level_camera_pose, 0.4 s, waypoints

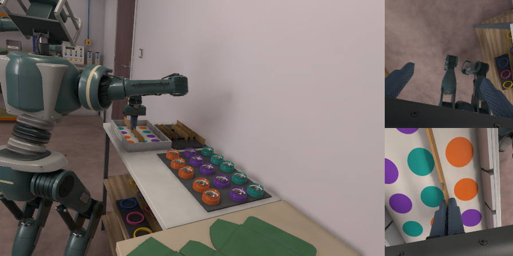R -257 439 1267, 0 100 0, -87 0 -49, 2. L -735 198 1333, 0 100 0, 99 0 -11, 110. Base. Camera 499, 4 30 95, 99 -15 0
R436610567500600500413500451002 L316549583500600500599500489110 B500500500

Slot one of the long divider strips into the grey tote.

R436616567500600500413500451000
